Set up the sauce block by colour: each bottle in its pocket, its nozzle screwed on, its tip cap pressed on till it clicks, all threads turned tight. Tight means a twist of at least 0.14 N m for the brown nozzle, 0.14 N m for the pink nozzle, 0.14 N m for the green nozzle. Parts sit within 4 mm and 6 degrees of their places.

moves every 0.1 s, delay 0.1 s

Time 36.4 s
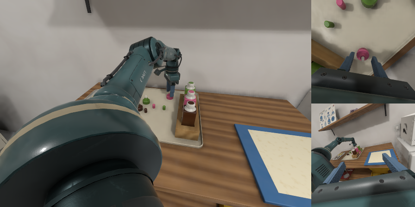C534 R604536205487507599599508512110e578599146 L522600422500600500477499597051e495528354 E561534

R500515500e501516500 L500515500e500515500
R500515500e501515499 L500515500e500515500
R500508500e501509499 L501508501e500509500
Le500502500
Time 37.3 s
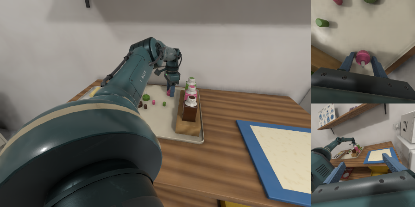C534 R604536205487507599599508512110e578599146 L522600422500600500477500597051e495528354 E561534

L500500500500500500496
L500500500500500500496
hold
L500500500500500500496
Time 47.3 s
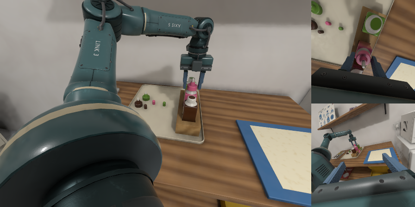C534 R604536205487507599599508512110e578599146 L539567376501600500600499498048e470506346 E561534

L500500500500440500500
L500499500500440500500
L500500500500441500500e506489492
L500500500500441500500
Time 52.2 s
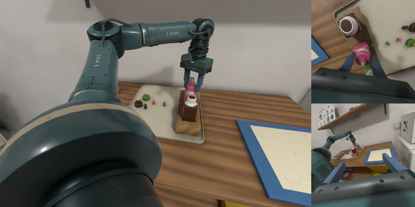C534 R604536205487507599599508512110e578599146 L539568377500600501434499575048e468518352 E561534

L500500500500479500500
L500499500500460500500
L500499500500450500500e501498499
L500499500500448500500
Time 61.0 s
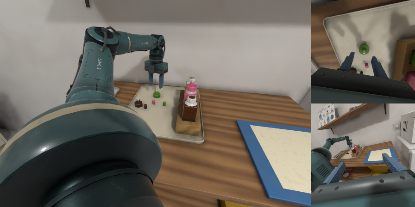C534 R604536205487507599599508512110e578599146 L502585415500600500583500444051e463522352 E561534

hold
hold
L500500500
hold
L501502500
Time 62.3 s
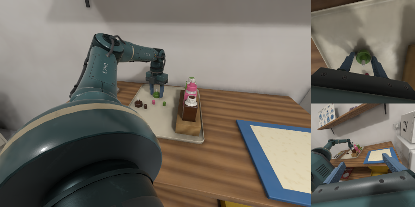C534 R604536205487507599599508512110e578599146 L503599415500600499583500444051e465526353 E561534

L500500500
hold
L500500500500500500496
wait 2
L500500500500500500496
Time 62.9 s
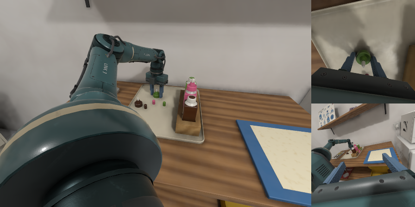C534 R604536205487507599599508512110e578599146 L503600416500600500583500444047e465526353 E561534

hold
L500500500500500500496
hold
L500500500500500500496
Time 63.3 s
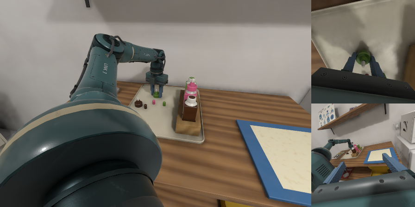C534 R604536205487507599599508512110e578599146 L503600416500600500583500444039e465526353 E561534

hold
L500500500500500500496
L500498500
L501488500500498500500
L504477499500494500500
L511466495500483500500
L518462491500471500500
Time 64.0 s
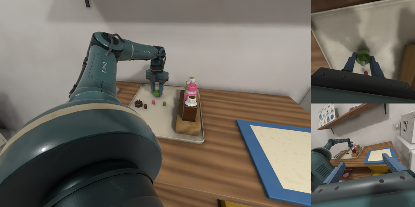C534 R604536205487507599599508512110e578599146 L504595415500600500585500447039e465524353 E561534

L525462489500460500500
L529465487500454500500
L530466487500452500500e518480495
L530466486500451500500
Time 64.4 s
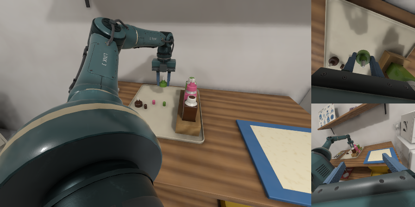C534 R604536205487507599599508512110e578599146 L513579411500600500600500497039e469515351 E561534

L530466487500451500500
L530466487500451499500
L530466487500451499500
L530466486500451500500
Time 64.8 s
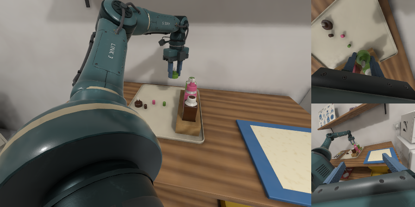C534 R604536205487507599599508512110e578599146 L526565406500600500578500562039e478507347 E561534

L530466486499451500500
L529470487500453499500e524491492
L524481489500459499500e518496496
L519494492500468500500e512501499
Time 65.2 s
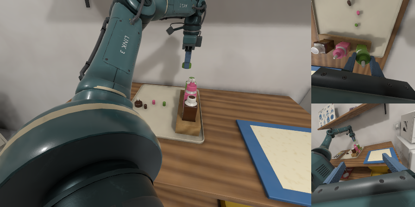C534 R604536205487507599599508512110e578599146 L538551400500600500520499598039e489500343 E561534

L511505495499482500500e504504502
L504510498e497506504
L499509500
L499505501
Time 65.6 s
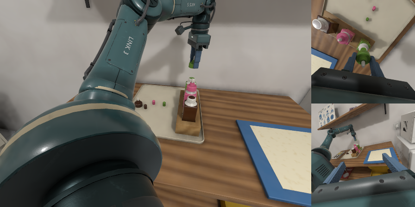C534 R604536205487507599599508512110e578599146 L543552398500600500490500600039e492501343 E561534

hold
hold
L500501500501499500500
L501504500501495500500
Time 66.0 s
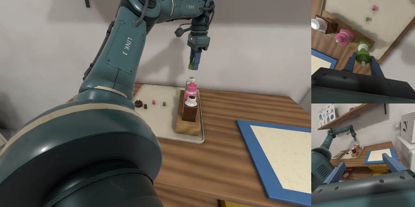C534 R604536205487507599599508512110e578599146 L543553398500600500490500600039e491502343 E561534

L501508501500490500500
L501512501500486500500
L501515501500484500500
L501516501500486500500
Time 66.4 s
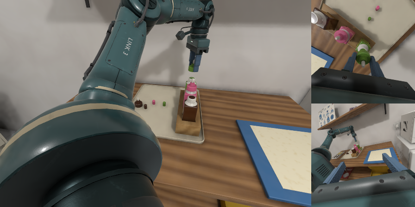C534 R604536205487507599599508512110e578599146 L543556398500600501478500597039e491502344 E561534

L501517501500490500500
L501515501
L500513500
L500513500
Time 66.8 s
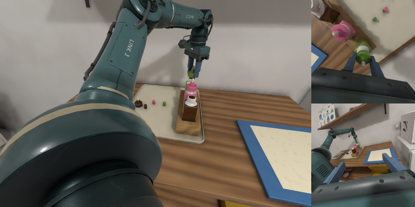C534 R604536205487507599599508512110e578599146 L544563398500600501463499593039e492503344 E561534

L500513500
L500508500
hold
hold
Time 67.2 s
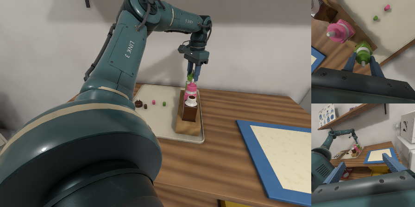C534 R604536205487507599599508512110e578599146 L544566399500600501464499593039e491504345 E561534

L500504500500524501500
L500503500500548501500
L500503500500560501500
L499502500500561500500
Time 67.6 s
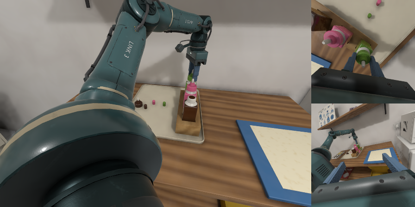C534 R604536205487507599599508512110e578599146 L544566398500600501495499600039e491505346 E561534

L499502500500561500500e493509506
L500502500500561500500
L500502500500561500500
L500502500500561500500
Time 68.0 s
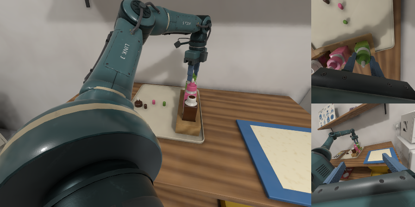C534 R604536205487507599599508512110e578599146 L544566398501600500573500569039e488508347 E561534

L499502500500561500500
L499502500500561500500
L500502500500561500500e496508505
L500502501500562500500
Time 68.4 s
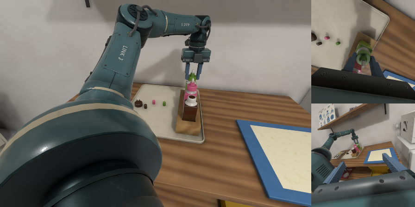C534 R604536205487507599599508512110e578599146 L544566398501600499599499489039e487510349 E561534

L500502501500562500500
L500502501500561500500
L500502501500561500500
L500502501500561500500e497508503
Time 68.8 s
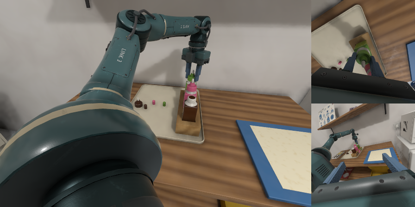C534 R604536205487507599599508512110e578599146 L544567398500600499556500417039e486513350 E561534

L500502501500561500500
L500502501500561500500
L500502501500561500500
L500502500500562500500
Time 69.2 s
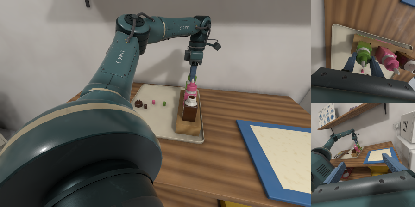C534 R604536205487507599599508512110e578599146 L544567398500600500473500404039e486515351 E561534

L501502500500562500500
L501502500500561500500e499507503
L501502500500561500500
L500502500499561500500
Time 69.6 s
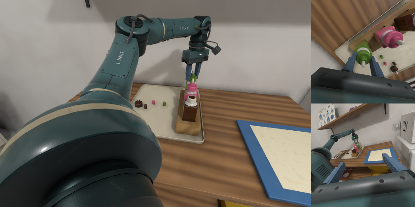C534 R604536205487507599599508512110e578599146 L544567399499600500409500459039e485516352 E561534

L500502500500561500500
L501502500500557500500
L500502500500537500500
L500502500500516500500
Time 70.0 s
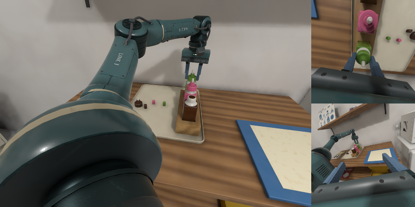C534 R604536205487507599599508512110e578599146 L544567399500600501409500541039e485517352 E561534

hold
hold
L500502500500500500510
L500502500500500500509
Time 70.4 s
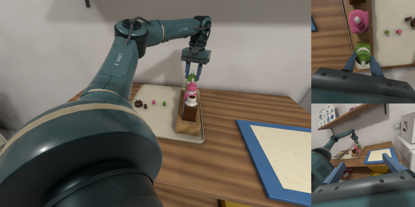C534 R604536205487507599599508512110e578599146 L544567399500600501415500553039e485517352 E561534

hold
hold
L500500500500496500500
L500499500500476500500e501501501
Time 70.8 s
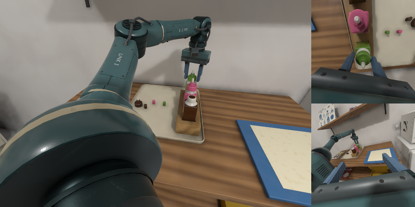C534 R604536205487507599599508512110e578599146 L544567398500600501415499553048e485517352 E561534

L500499500500454500500
L500499500500443500500
L500499500500441500500
L500499500500440500500
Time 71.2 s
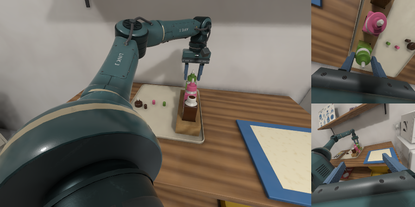C534 R604536205487507599599508512110e578599146 L544567398499600501400499502048e485517352 E561534

L500500500500440499500e500499500
L500500500500440499500
L500500500500440500500
L500500500500440500500
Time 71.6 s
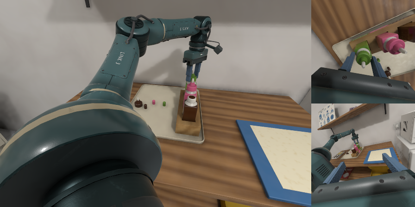C534 R604536205487507599599508512110e578599146 L544567398500600500434500425048e486516351 E561534

L500500500500440500500
L500500500500440500500e500498499
L500500500500440500500
L500500500500440500500
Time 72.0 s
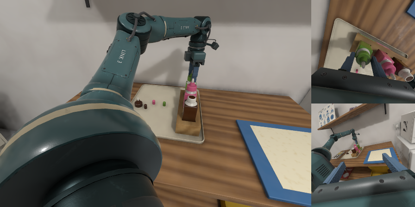C534 R604536205487507599599508512110e578599146 L544567398500600499514499401048e487514350 E561534

L500500500500440500500
L500499500501440500500
L500500500500440500500
L500500500500440500500e500497498
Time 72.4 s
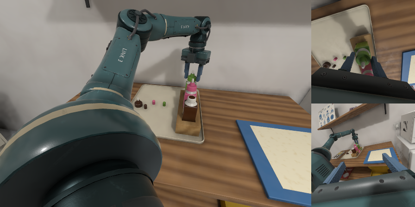C534 R604536205487507599599508512110e578599146 L544567398500600499584500446048e487512349 E561534

L500500500500440500500
L500500500500440500500
L500500500500440500500
L500500500500440500500
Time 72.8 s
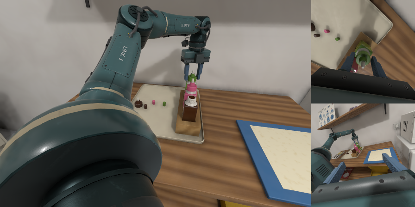C534 R604536205487507599599508512110e578599146 L544567398501600500596500529048e488510348 E561534

L500500500500440500500
L500500500500441500500e503495497
L500500500500441500500
L500500500500440500500
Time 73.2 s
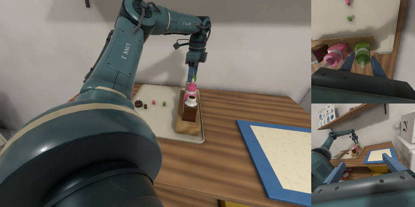C534 R604536205487507599599508512110e578599146 L544567399501600500540500592048e489507347 E561534

L500499499500444500500
L500500500500464500500
L500500500500486500500
hold
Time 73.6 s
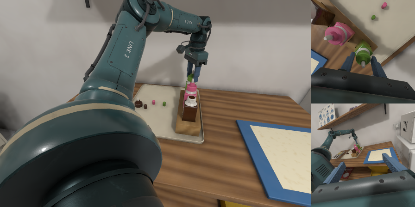C534 R604536205487507599599508512110e578599146 L544567398500600500469500595048e491504345 E561534

hold
L499500500500500500487
hold
hold
hold
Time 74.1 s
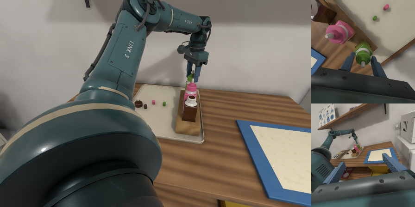C534 R604536205487507599599508512110e578599146 L544567398500600500466500594048e491504345 E561534

hold
hold
hold
hold
L500500500500504500500
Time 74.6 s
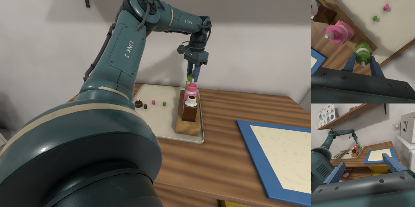C534 R604536205487507599599508512110e578599146 L544567398500600500466500594039e491504345 E561534

L500501500500524500500
L501501500500546500500e494508505
L501502500500558500500
L500502500500560500500
